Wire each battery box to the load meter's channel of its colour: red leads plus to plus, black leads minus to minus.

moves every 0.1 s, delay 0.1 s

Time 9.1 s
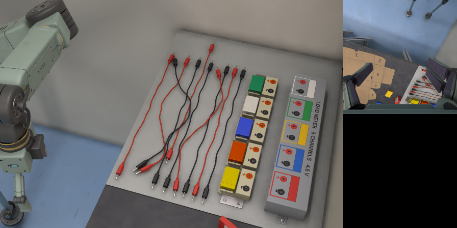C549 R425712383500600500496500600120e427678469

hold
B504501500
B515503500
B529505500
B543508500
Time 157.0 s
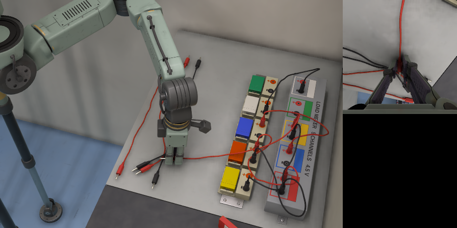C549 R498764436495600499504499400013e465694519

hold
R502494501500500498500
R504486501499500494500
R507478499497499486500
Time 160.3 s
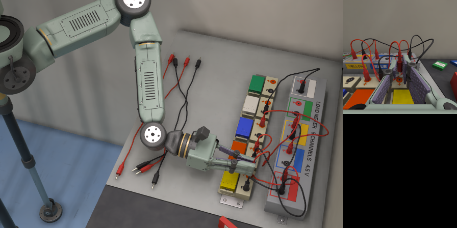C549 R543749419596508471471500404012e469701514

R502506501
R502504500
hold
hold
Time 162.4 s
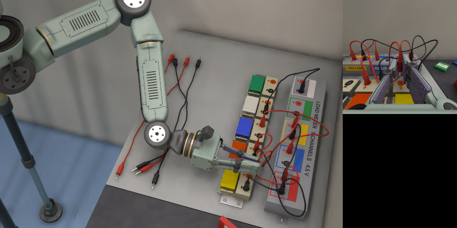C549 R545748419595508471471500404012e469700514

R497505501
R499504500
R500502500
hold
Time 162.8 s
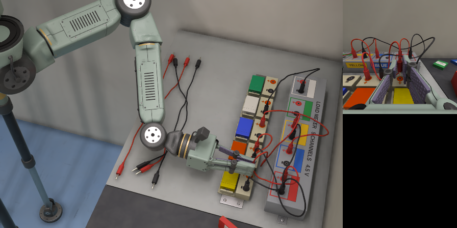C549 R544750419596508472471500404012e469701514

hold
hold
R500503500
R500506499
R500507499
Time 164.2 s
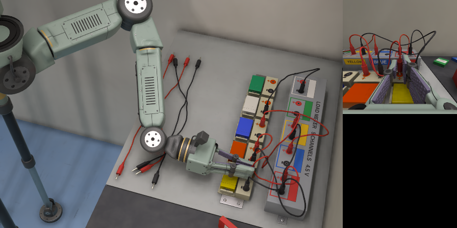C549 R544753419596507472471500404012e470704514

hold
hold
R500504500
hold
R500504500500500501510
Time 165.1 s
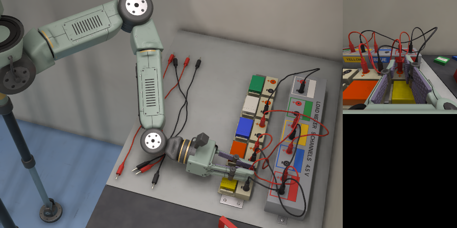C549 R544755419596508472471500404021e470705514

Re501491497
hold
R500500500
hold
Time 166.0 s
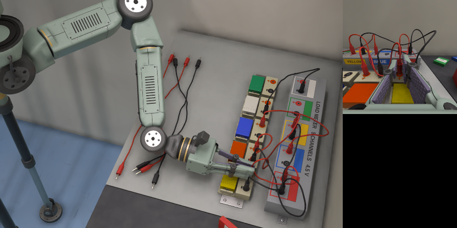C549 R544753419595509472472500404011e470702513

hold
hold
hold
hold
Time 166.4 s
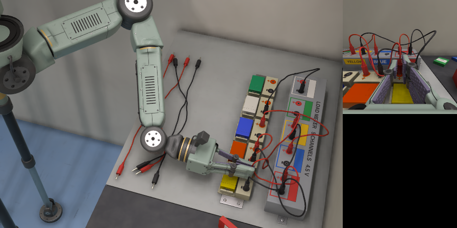C549 R544753419596509472472500404011e470702513

hold
R500503500
R501506500
R501510500
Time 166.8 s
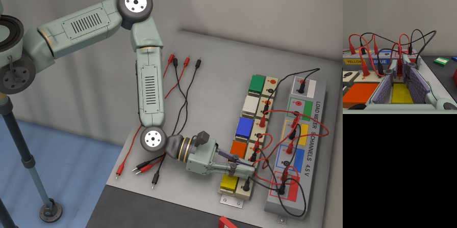C549 R544753419596508472472500404010e470703513

R501514500500500501500
R501519500
R501524500
R501521500
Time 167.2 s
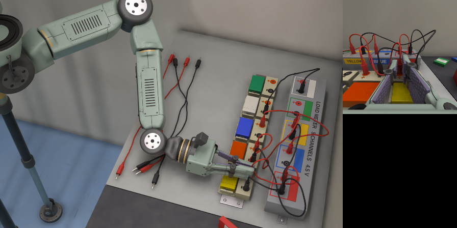C549 R544755419596504472472500404010e470707513

hold
hold
R501512500
R501505500
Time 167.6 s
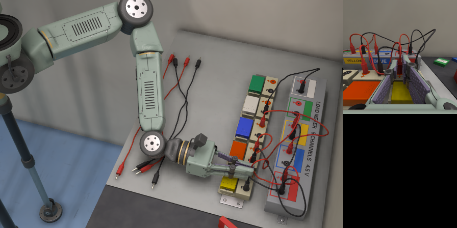C549 R544755419596504472472500404010e470707513

R501501500
R501498500
hold
hold
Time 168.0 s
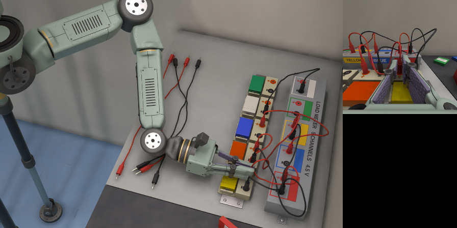C549 R544754419596508472471500404010e470704514

R500497500501500500511
hold
R500499500
hold
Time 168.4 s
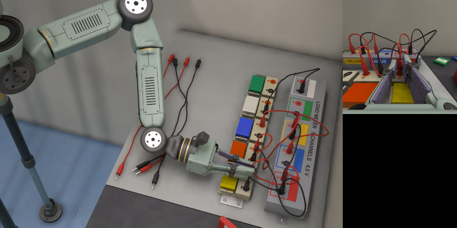C549 R544753419596508472471500404021e470704514

R499501500
R493500502
R486497505
R480491507500503501500
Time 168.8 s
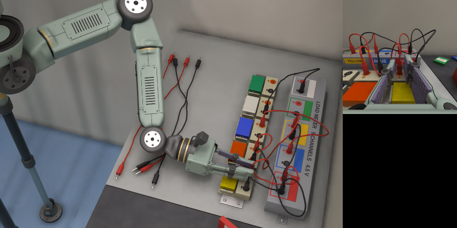C549 R542754420595508471471500404021e469703515

R477482508501507502500
R481471512504513503500e470453527
R486466517506520505500e452447539
R489470530507523506500e435460550
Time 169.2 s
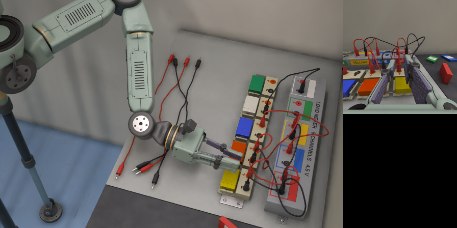C549 R533744424590513459458503409021e456687527

R490478544508522506500e429479549
R492487552509519504500
R494492555510516502500
R495494558511513500500
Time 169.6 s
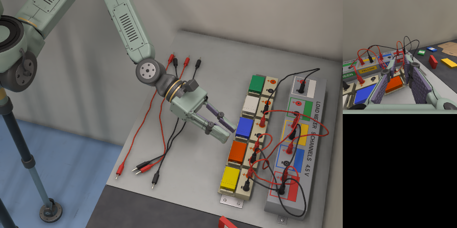C549 R529736442573526437433509426021e427684545

R495495557513511498500
R494496557515510497500
R493498557517511498500
R493500555519512500500
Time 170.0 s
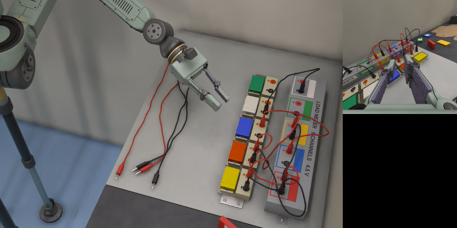C549 R526734466563538432423524441021e409693553

R493502554521513502500
R493504549523513504500
R493505544523513506500
R493508539523513508500
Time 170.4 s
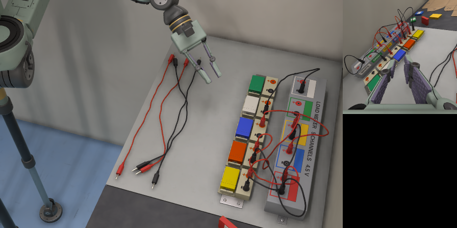C549 R522735488549561437413535466021e406689552

R494510535523512509500
R495513534524512509500
R495515531524511509500e522485490
R495518529524511510500e524493491
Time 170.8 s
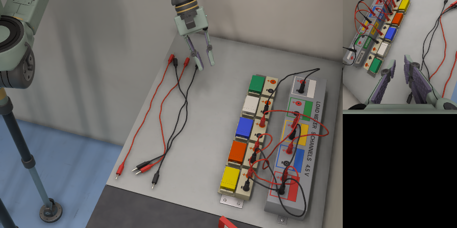C549 R519739503530584455405530493021e413680548

R496520528524510510500e524497492
R497520526524510510500e525497491
R497520525524510509500e525499491
R497519523522509508500e521503493
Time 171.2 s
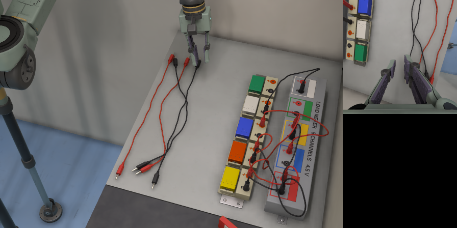C549 R516747515511598483402513516021e423679545

R497516521519508507500
R498512517512505504500
R499508512506502502500
R499505506
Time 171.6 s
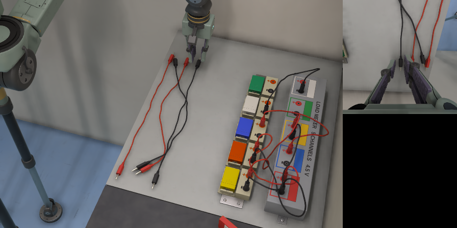C549 R515753523502600505404501527021e427679543

hold
hold
hold
R501510499
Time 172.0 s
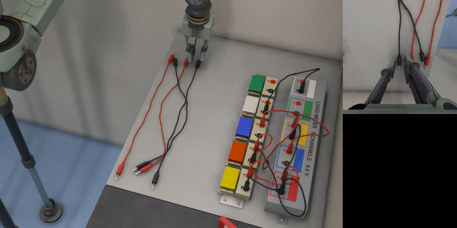C549 R515754524501600506404500527021e427679543

R502519498
R501521498
R500517500
R500512500
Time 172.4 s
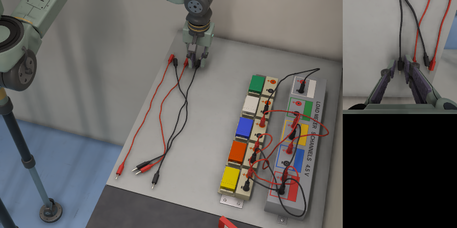C549 R515762524501600506404500527021e429683544

R500509500
hold
hold
R500502500500500500488
hold
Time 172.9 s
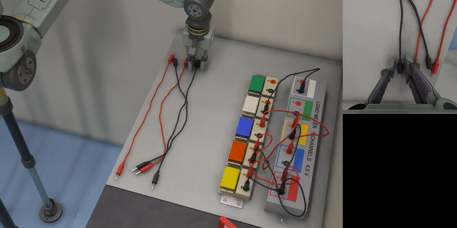C549 R515764523501600506404500527021e429684544

hold
hold
hold
hold
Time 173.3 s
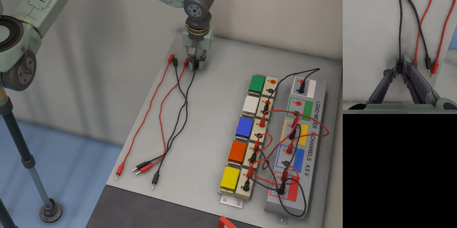C549 R515764524501600506404500527013e429684544

hold
hold
R503494498497499498500
R504486496492498497500
R502480495485497496500
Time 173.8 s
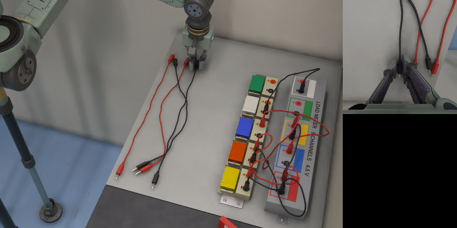C549 R516762523503600503403502526012e428685545

R501477495478497493500
R501477494475496491500
R501476493474495491500
R501477490475494491500
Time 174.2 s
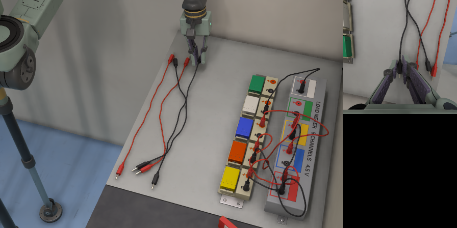C549 R516753521514595473403519517012e417693551

R500478487475493490500
R501480485475492490500
R501482482475492491500
R503484479476490491500
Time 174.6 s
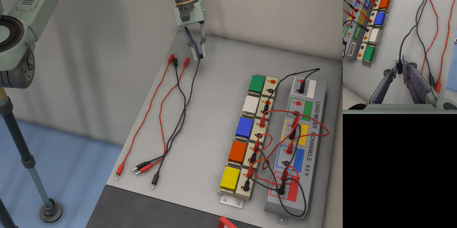C549 R517743515532576443407536497012e406707554

R504486477477489492500
R505488475476487494500e480533500
R507489475476487495500e483532498
R509489474477486497500e485530497
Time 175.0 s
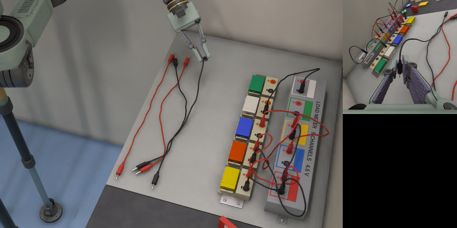C549 R519737505550550429414540468012e398721555

R512490472477484499500e489527496
R516490472478484500500
R521490472479484501500
R528492471479483502500
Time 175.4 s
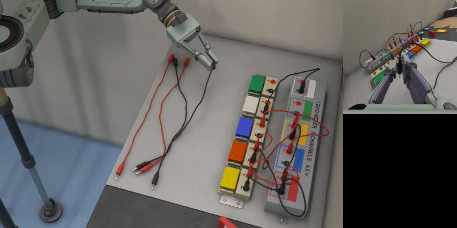C549 R525733493567525430426525438012e396729553

R535494472480482503500
R543499475483482502500
R549504479487483501500
R553510483492483500500
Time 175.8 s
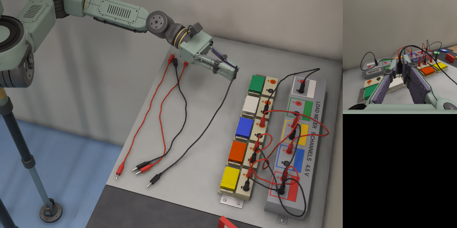C549 R541731482582509444444503418012e411720553

R553514487497482500500e564445483
R549513487501482500500
R545512484502483501500
R538510482502489501500
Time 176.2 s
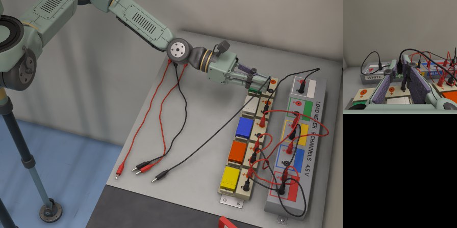C549 R562736476594506465465499406012e437702544

R533508482
R528506484
R521505486
R515505489
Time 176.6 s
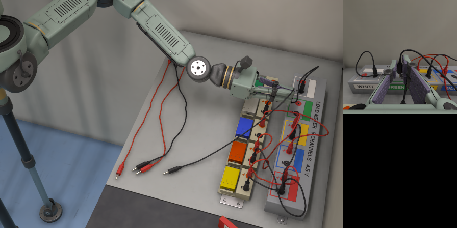C549 R576740469596508472472499404012e450702535

R511506493
R506505497
hold
hold
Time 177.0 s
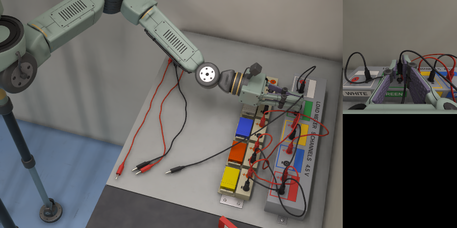C549 R579742467596508472472500404012e453704533

hold
hold
R498489502
R497478503
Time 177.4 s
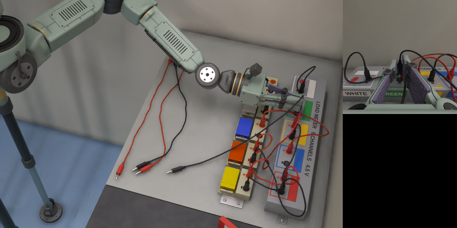C549 R579741467596508472472500404012e452703534

R499473503
R501475501
R502486501
R501495501
